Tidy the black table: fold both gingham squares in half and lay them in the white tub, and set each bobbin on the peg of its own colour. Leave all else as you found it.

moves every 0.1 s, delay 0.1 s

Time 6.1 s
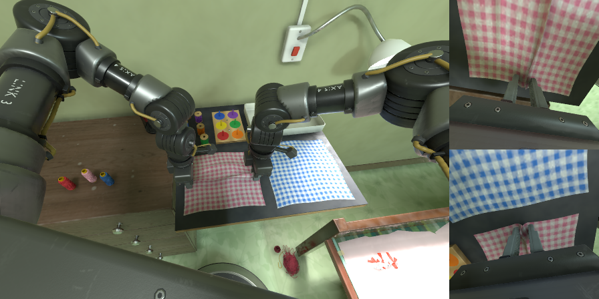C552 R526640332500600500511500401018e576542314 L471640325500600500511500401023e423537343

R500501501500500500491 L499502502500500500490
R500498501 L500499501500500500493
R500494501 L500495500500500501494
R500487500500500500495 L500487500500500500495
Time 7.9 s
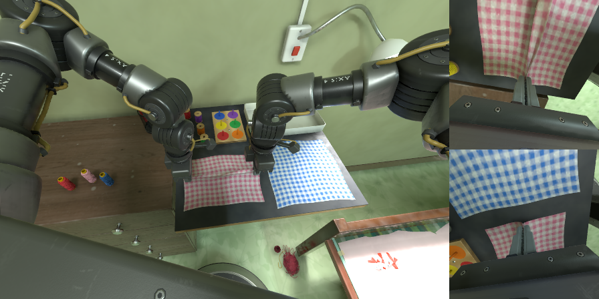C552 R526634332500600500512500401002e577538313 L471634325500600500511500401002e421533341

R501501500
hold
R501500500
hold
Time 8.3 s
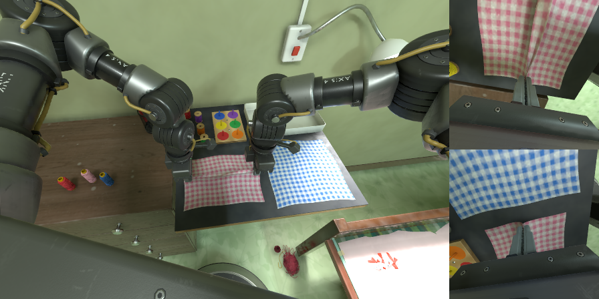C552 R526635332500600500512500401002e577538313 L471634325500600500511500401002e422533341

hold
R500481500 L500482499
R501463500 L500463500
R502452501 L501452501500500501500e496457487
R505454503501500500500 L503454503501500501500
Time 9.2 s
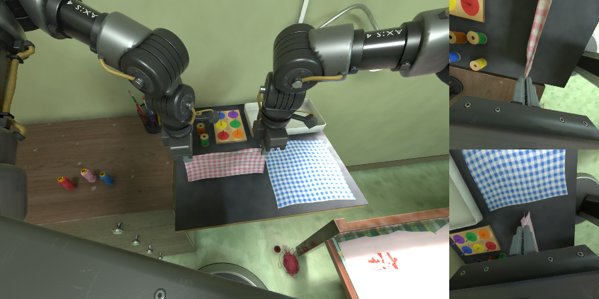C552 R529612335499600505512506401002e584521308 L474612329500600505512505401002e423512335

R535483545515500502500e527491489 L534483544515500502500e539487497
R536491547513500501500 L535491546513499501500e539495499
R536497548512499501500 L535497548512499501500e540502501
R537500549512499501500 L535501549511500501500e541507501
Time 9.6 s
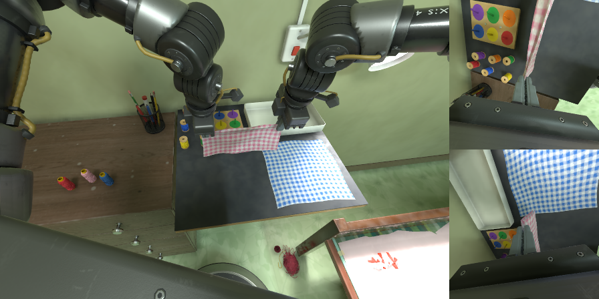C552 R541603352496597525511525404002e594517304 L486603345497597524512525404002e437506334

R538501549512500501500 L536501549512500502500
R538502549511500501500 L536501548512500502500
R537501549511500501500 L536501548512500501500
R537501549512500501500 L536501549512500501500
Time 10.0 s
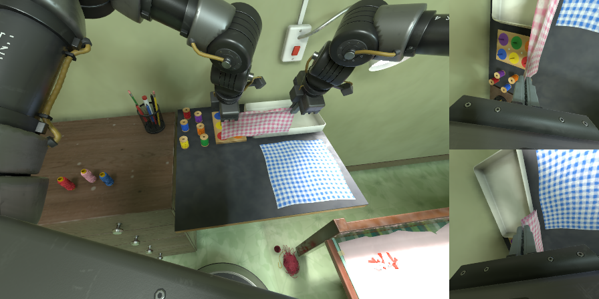C552 R558602373494591540512541409002e601521302 L502602366494591540512540409002e453509334

R537500549512500501500 L536501549512500501500
R538500549512500501500 L536500549512499502500e546520492
R538500549512500501500 L537500548512500501500e544525492
R537501548512500501500 L536501548512500501500e541537494
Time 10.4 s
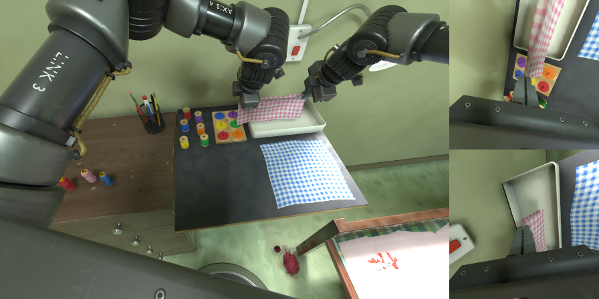C552 R572602393493584553511554416002e605528303 L517602385492584553511554416002e470517332

R532504546511500501500 L531504546511500501500e538545495
R525509543509499501500 L524509542510500501500e534549495
R514516536506500500500 L513516535507500501500e525546495
R506522528503500500500 L504522528e518542495
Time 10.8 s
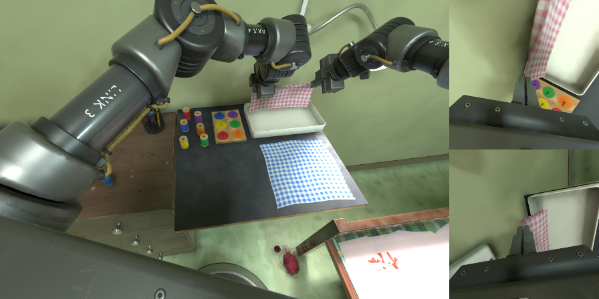C552 R585603411491576564510565425002e602537306 L529603403491576564511564424002e486532329

R500527516 L498527517e511536498
R499529507 L497530508
R500529496 L499531497
R502528488499500500500 L501529488499500500500
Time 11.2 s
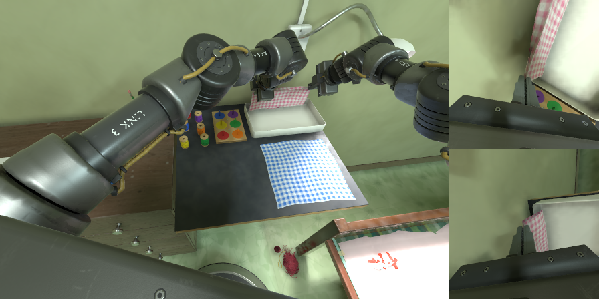C552 R586612418490575566510566426002e593548310 L531611410491575566511566426002e491547328

R504526480497500499500 L502527479496500500500
R504524475494500499500 L502524475494500500500
R503521473493500499500 L502523474493500499500
R504520473493500499500 L502522473493499499500
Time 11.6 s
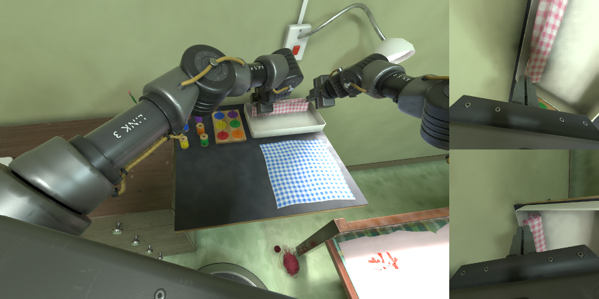C552 R587624412491577563511564424002e599551308 L532623404491577563510563423002e489550329

R504519474494500499500 L502519475494499499500
R504518476494500499500 L503517476495500500500
R504517477495500499500 L502517478495500500500
R503516479495500499514 L502516479495500500514
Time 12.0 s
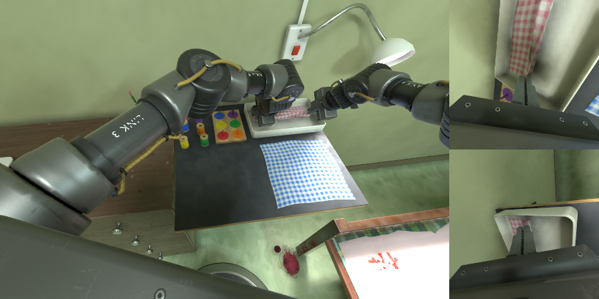C552 R589631402492582556512557419002e605550306 L533631394492582556512557419002e488553330

R502510486 L501510486
R501504494
hold
L500500500
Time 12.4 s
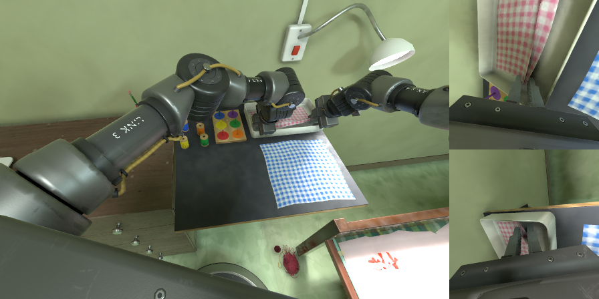C552 R590636396493585553512553416016e608551304 L534636388492585553512553416016e487554331

hold
hold
hold
R501487492 L501487492
R502474484 L502474484
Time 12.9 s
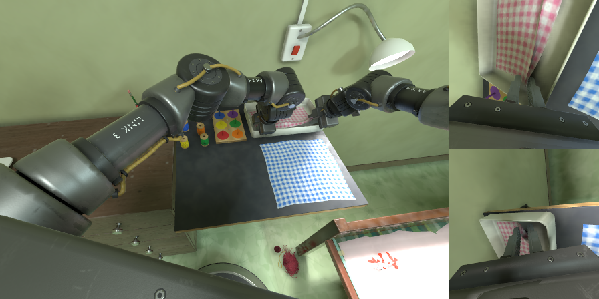C552 R589635396493585553512553416016e608551304 L534636388492585553512553416016e487555330

R504463477 L503463478e495471503
R503463472499500500540 L504463472499500500540e497464499
R504474463493500500540 L505474464493500499540e502462496
R505488454486501499540 L507488455486500498540e502468495
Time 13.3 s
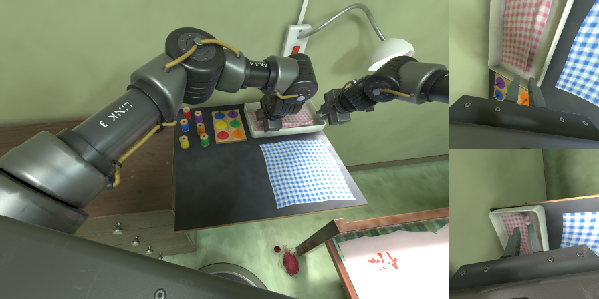C552 R591622386493585552512553416016e617541298 L535622379493585552512553416026e485544332

R506500447481501498540 L507500448481501498527e500479497
R505505443479501497527 L508505444479501498500e499483497
R506508440478500497500 L508508442478501497500e500485497
R506507440478500497500 L508508441478501497500e499492499
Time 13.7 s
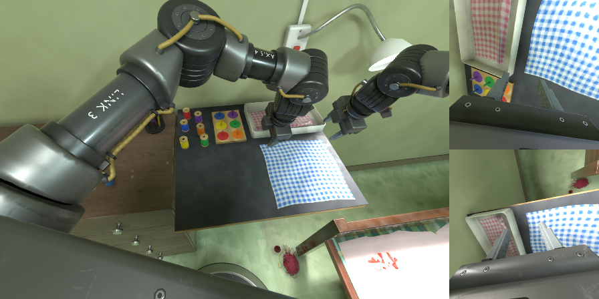C552 R593622365496595530512530405060e621532294 L538622358496595530512530405060e485534330

R507507440478501497500 L508507441478501498500e497502502
R506506444479501498500 L508505445479500498500e496508504
R503505462486501498500 L506504464486500498500
R501502484493500499500 L502502485
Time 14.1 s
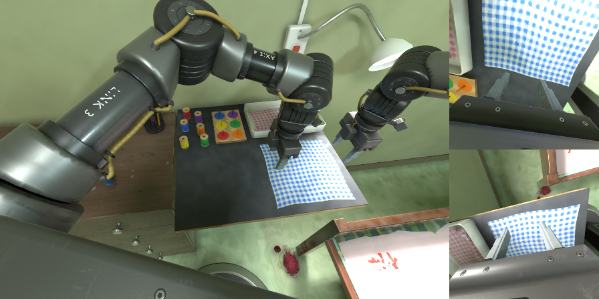C552 R596624343499600503512503401060e623529292 L541624336499600503512503401060e485533330

L500501497498500500500
hold
hold
hold
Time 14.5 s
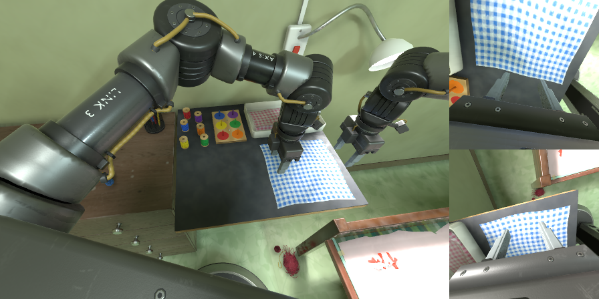C552 R596625341500600500512500401060e622529292 L542625334500600500512500401060e484534331

R500515500500501500500 L500516500500501500500
R501530500 L499531501
R501538501500501500500 L499537502
R501532501 L500531502
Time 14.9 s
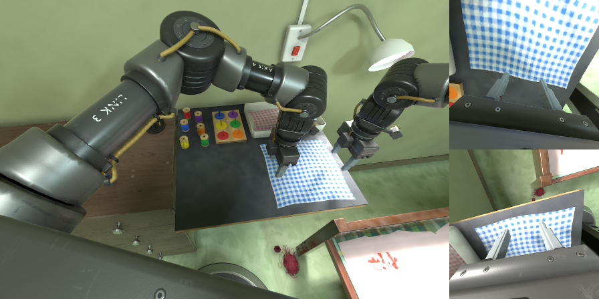C552 R596632341500600500511499401060e622533293 L542632335500600500511500401060e485538331

R500521500 L499521500
R500511499501500500488 L499512499500501499488
R500505499 L499505499
R500503499500500500476 L499503500500500500490
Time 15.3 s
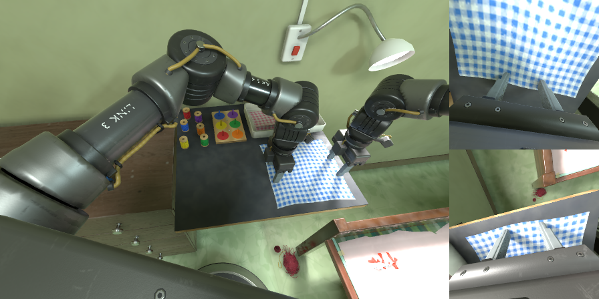C552 R596640341500600500511500401060e622539295 L541640335500600500511500401060e486545332

R500504500 L500504500500500500490
R500504502500500500490 L500504501500500500490
R501504501500500500490 L500504501500500500490
R501503501500500500490 L500503501500500501490
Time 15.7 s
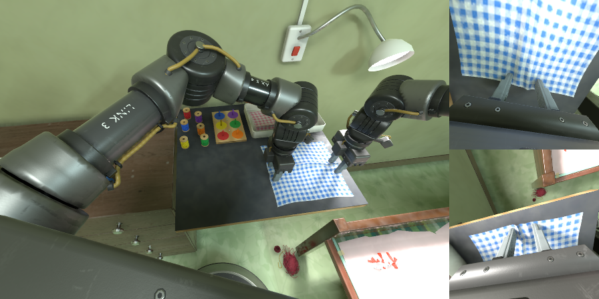C552 R596640341500600500511500401028e622539295 L542640335501600500511500401041e486545332

R501504501500500500490 L500504501500500501490
R501504501500500500490 L500504501500500500490
R501504500500500500491 L499504501500500500490
R501503500500500500492 L499503501500500500490
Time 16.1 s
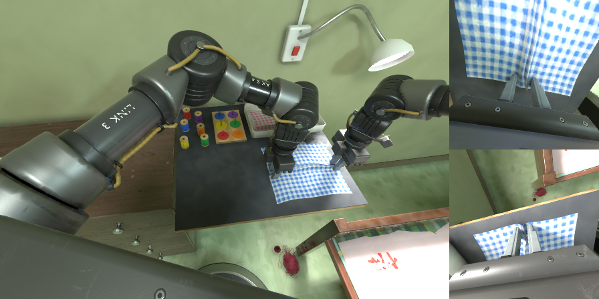C552 R596640341500600500511500401009e622539295 L542640335500600500511500401030e486545332

L499503501500500501490
R501501500500500500495 L499502501500500501490
R501498500 L500499501500500500490
R501494500 L500494501500500500490
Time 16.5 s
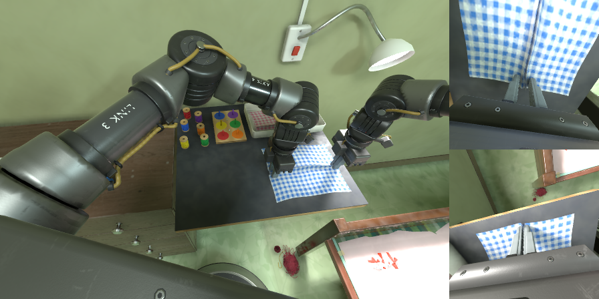C552 R596640341500600500511500401002e622539295 L541640335500600500511500401014e486545332

R500487500 L500487500500500500495
R499482499 L499482499500500500495
R499487499 L499487499
R500494500
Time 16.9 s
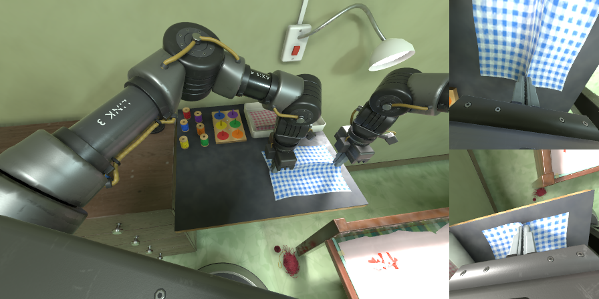C552 R596636341500600500511500401002e623536294 L541636335500600500511500401003e485542332

hold
hold
L500500500
hold
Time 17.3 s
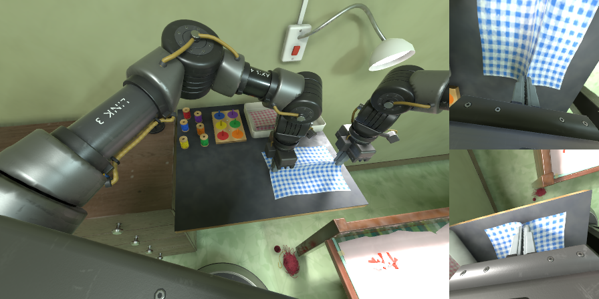C552 R596634341500600500511500401002e623535293 L541634335500600500511500401003e485542331

R500488500 L500488500e501488498
R500470500 L499470500
R500456502 L499456501
R500453503 L498452502e494466496
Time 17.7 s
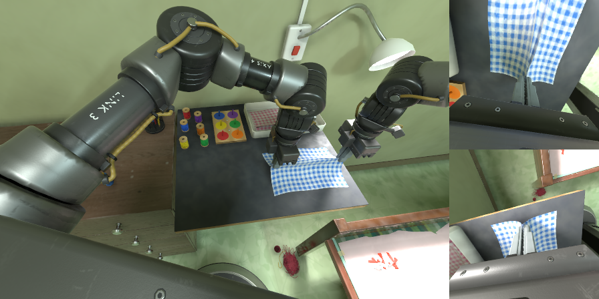C552 R596627341500600501511501401002e623532292 L541627335500600500511500401003e484537331

R499455514503500500500 L497455513504500501500e498459490
R497458528509500501500 L495458528510499502500e500459487
R495464542514500501500 L494465541515499502500e501468488
R494471551517500502500 L493471550517499502500e502478490
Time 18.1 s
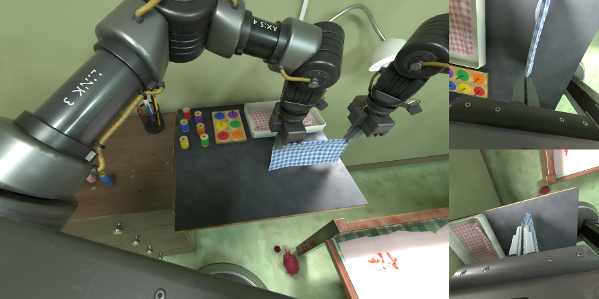C552 R595609349499600508511508401002e622522290 L540609342499600509511509401003e483522328

R493481557518499502500 L492481556517500502500
R492490561519499502500 L491489560518500503500
R492497564519499502500 L492497562518499503500
R493500564518500502500 L492500562518499503500
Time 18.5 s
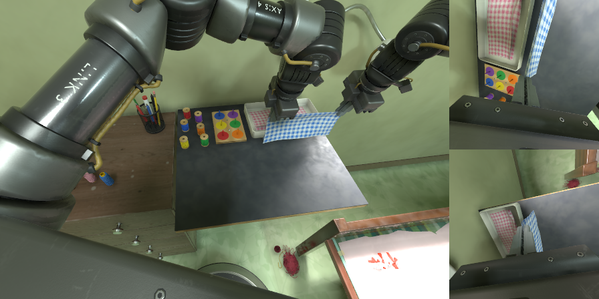C552 R593602368496596528512529405002e618521293 L537602362497596529511529405003e484516325

R493500564519500502500 L491501562518499502500
R492500563519499502500 L491500562518499502500e505523505
R492501562519499501500 L492501561518499502500e505531507
R492503562518500502500 L492503560519499503500e505538507
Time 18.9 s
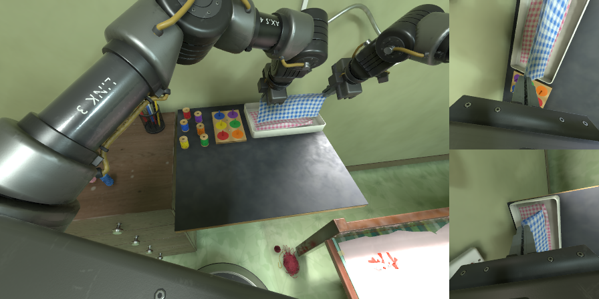C552 R589602396492584553511554416002e611529300 L534602389493584553511553416003e487522326

R493509554514500501500 L492509552515500502500e506538507
R495516542508500501500 L493516541508500501500e506541505
R496522528504500500500 L495522528e508537501
R498526517 L496527516e507534500
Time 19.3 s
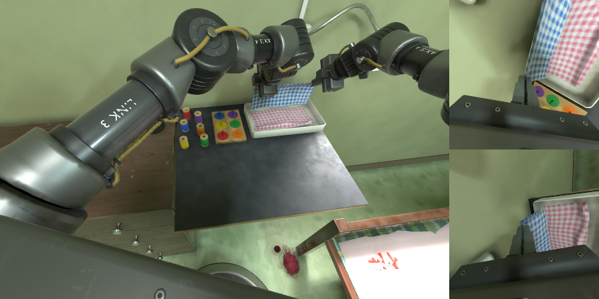C552 R586606416490575565510566425002e599540308 L531605408491575565511566426003e489537328

R500528504 L499529504e502527502
R502530493 L501531493
R504528483498500499500 L502529484498500500500
R504526476495500499500 L503527476495500500500
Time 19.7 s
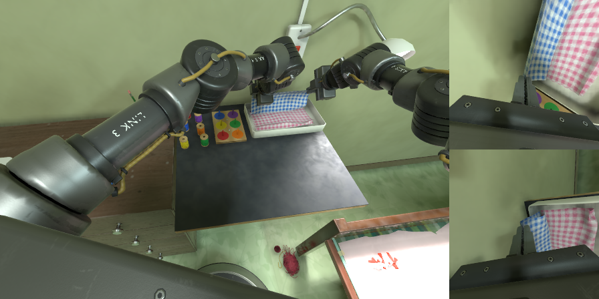C552 R586617417491575566510566426002e594549310 L531617409491575566510566426003e490548328

R504523473493500499500 L503523473494500499500
R504522472493500499500 L503522472493500499500
R504521473493500499500 L502521474493500499500
R504519475494500499500 L503519475494500500500
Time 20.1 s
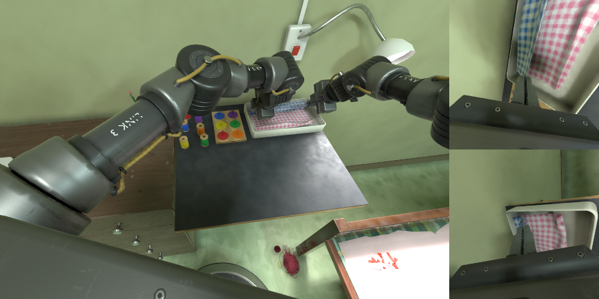C552 R588626407492580559511560421002e602550307 L533626399492580559511560420003e488551330

R504517477495500499500 L503517477495499500500
R504517477495500499514 L503516477495499499513
R503513482496500500500 L502513482496500499500
R501506491
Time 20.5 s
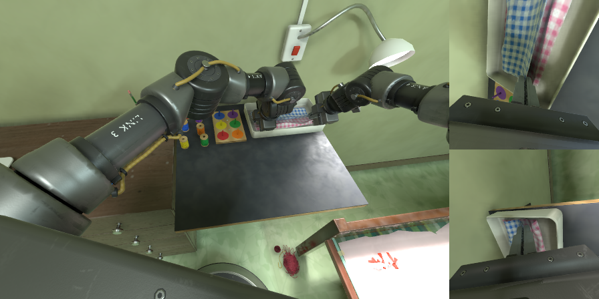C552 R589633398493584554512555417002e607550305 L534633390492584554512555417003e487553331

R499501498499500500500
hold
hold
hold
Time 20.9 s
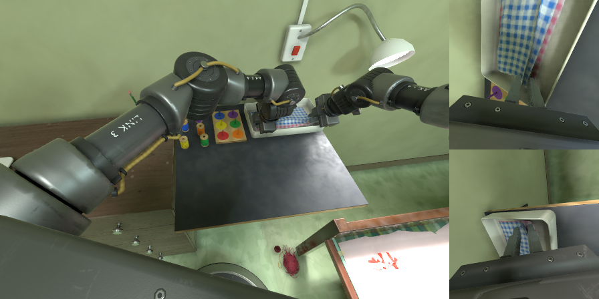C552 R589634396493585552512553416016e609550304 L534634388493585553512553416016e486554331

R501486491 L501488492
R502472483 L502475484e498478503
R505459475 L502464478e497468502
R507458470499500500540 L500462476499499500526e496465500
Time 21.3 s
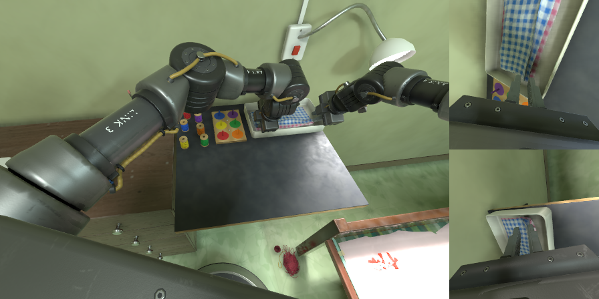C552 R590627392493585552512553416016e612546301 L534628384493585553512553416016e485550331

R512464469493500499540 L486469483497494497500e485462504
R516474469485500498540 L471479491494488493500e470465510
R519480469480500498539 L456488499491484489500e456466515
R520481467479500497500 L449492502489481487500e446474517
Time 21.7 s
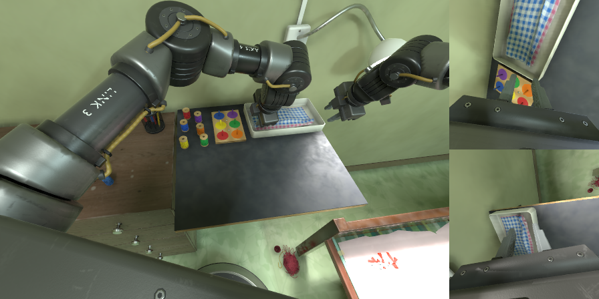C552 R595614380494591542513542410043e619534296 L527617379493587548524548416040e479536334

R522481465479500497500 L446494502489480487500e439484517
R523480465479500497500 L447496502489480487500
R524480465479500497500 L449502503491481486500
R521481468480500497500 L449508504494482485500
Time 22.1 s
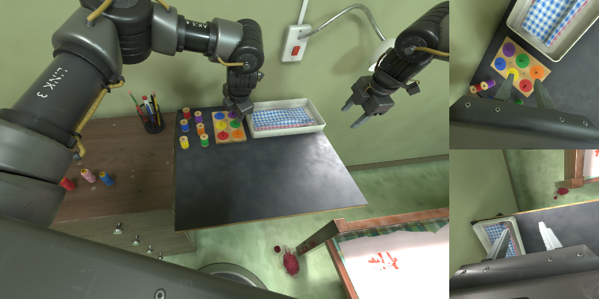C552 R604607366498599515514515402060e616524296 L507615380499594534553529421042e456529340

R513487479487500498500 L449512504496481485500
R504494491494500499500 L450513504496481485500
L451514504496481485500
L455512505496483485500
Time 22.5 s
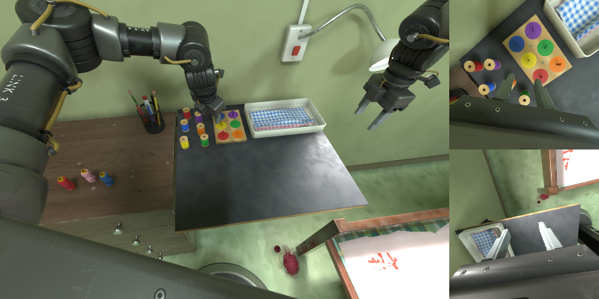C552 R609602359500600500514500401060e611520297 L487619381511595530576511437042e428535343

L470508503497489490500
R500500500 L488503501
hold
hold
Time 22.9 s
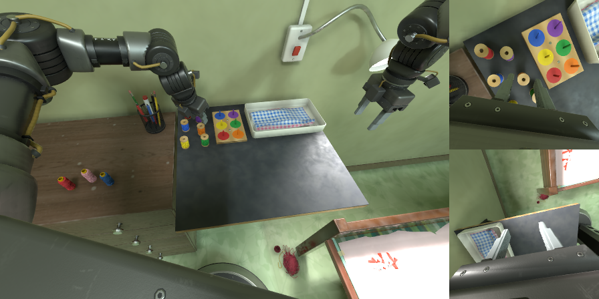C552 R609602359500600500514500401060e611520297 L477622382518594528585500447042e411540340

hold
L499513501
L498525501
L499531500
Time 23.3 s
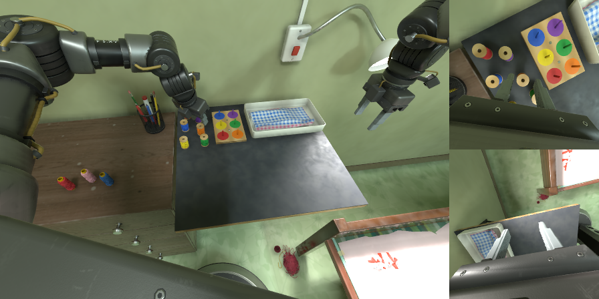C552 R609602359500600500514500401060e610520298 L477625382518594528585500447042e411541340

L501527500500500500460
L501518500501499500460
L500508499501500500460
L499501499500500500468
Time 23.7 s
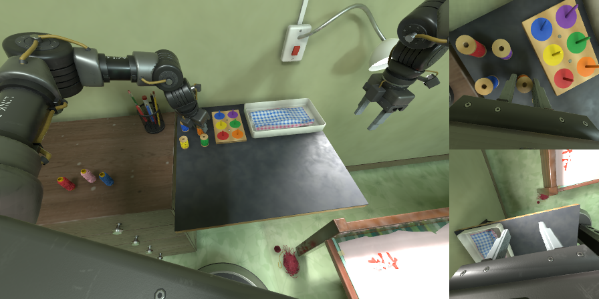C552 R609603359500600500514500401060e610520297 L477635382518594529585500447030e411548341

hold
L500501500
hold
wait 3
L500480500
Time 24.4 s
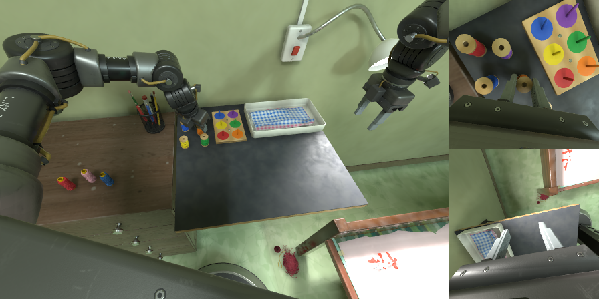C552 R609603359500600500514500401060e610520298 L477635382518594529585500447029e411549341

L501460500e498474498
L507451500e502467498
L515460497500500500500
L531477496
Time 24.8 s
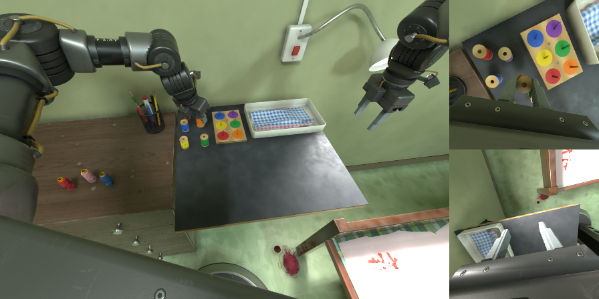C552 R609602359500600500514500401060e610520298 L478620382518594529585500447029e411541340

L545492495
L553501494
L555501494e550499506
L554502493e551500504
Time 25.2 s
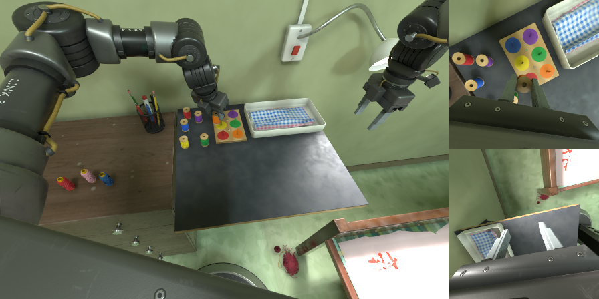C552 R609602359500600500514500401060e610520297 L493617380518594528585500447029e425537342

L549503494e546501501
L533511495
L516517498
L504513500
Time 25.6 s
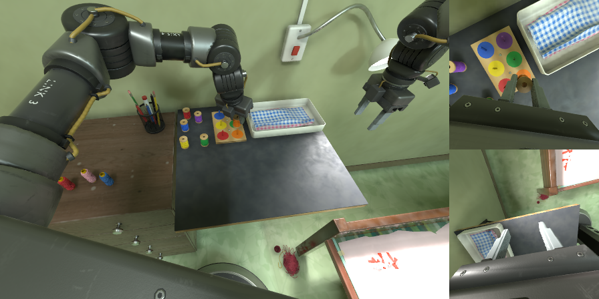C552 R609603359500600500514500401060e610520298 L512619378518594528585500447029e443538344

hold
hold
hold
hold
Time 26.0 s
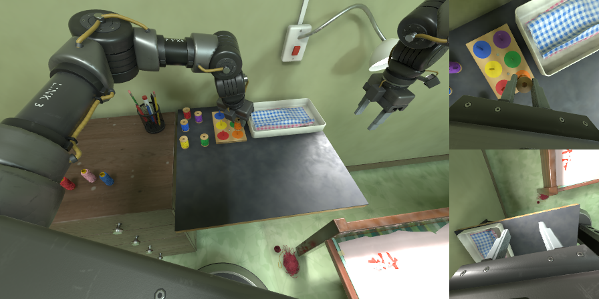C552 R609602359500600500514500401060e610520297 L513622378518594529585500447029e444541344

L500500500
hold
L500501501
L501502501
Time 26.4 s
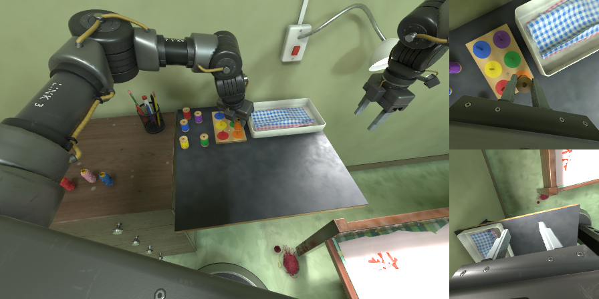C552 R609602359500600500514500401060e610520297 L513622378518594529585500447029e444541344

L501506501
L501510500
L500517500
L500522500
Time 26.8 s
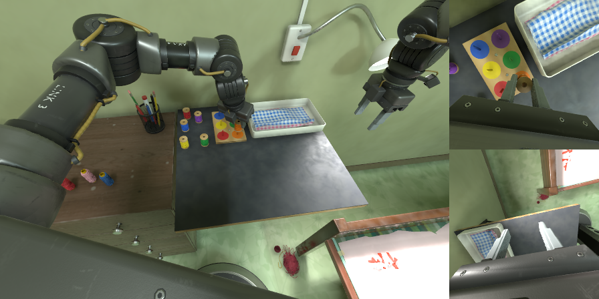C552 R609603359500600500514500401060e610520298 L513625378518594529585500447029e445542344

L500519500
L500509500500500500514
L500502500
hold
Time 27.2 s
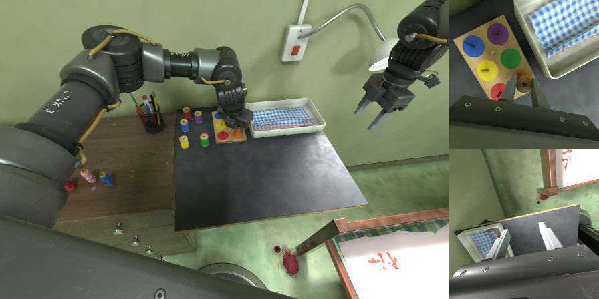C552 R609603359500600500514500401060e610520297 L514631378518594528585500447029e445547344

hold
hold
hold
L499480500
L496462499e494474499
